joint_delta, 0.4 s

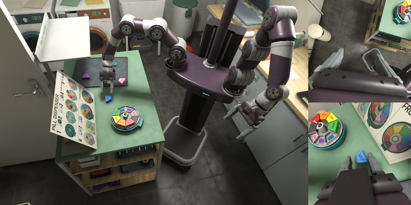R joints 66 47 30 77 -119 -51 34, 369 -505 79, 60 34 -72, 49 -87 0, 51. L joints 32 2 -2 135 37 43 81, 350 258 308, 33 -28 -90, -64 -77 1, 94. Torso joints 796. Base. Camera 912 165 1009, -54 -30 -79, -54 84 4

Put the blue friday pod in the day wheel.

R488591433404359400519500 L500500500500499500501500 B500500500
